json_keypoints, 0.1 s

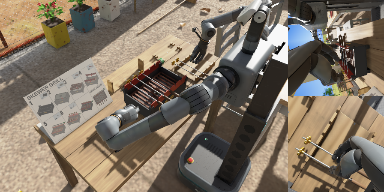R 408 -179 102, 18 73 -66, -4 -67 -74, 18, tips 17 30 124, 25 64 125, 6 64 125, -14 64 121. L 359 523 261, 67 -48 -57, 56 83 -4, 34, tips 17 -22 123, 26 -72 125, 6 -72 125, -13 -40 66. Base. Camera -170 1041 1165, 43 -53 -73, -78 -62 -1
{"right": {"points": [386.9, -266.1, 181.7, 409.2, -166.3, 116.1, 407.5, -191.7, 87.9], "thumb": [17.2, 29.5, 123.9], "index": [25.0, 64.1, 125.2], "middle": [5.6, 63.9, 124.8], "ring": [-14.1, 64.1, 121.0]}, "left": {"points": [278.9, 580.3, 330.0, 374.0, 545.3, 260.3, 343.6, 500.6, 262.3], "thumb": [16.9, -21.6, 123.4], "index": [25.8, -72.3, 124.6], "middle": [5.6, -72.1, 124.8], "ring": [-13.1, -40.3, 66.2]}, "base": [0.0, 0.0, 0.000]}

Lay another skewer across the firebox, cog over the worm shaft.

{"right": {"points": [383.8, -297.4, 154.1, 407.4, -197.3, 89.2, 405.7, -222.7, 60.7], "thumb": [17.2, 29.3, 123.9], "index": [24.9, 64.2, 125.2], "middle": [5.6, 64.0, 124.8], "ring": [-14.5, 64.1, 121.0]}, "left": {"points": [279.2, 580.4, 329.9, 374.4, 545.7, 260.1, 343.8, 500.6, 262.1], "thumb": [17.0, -20.8, 123.2], "index": [26.2, -72.2, 124.7], "middle": [5.6, -72.3, 124.0], "ring": [-13.2, -40.3, 66.3]}}
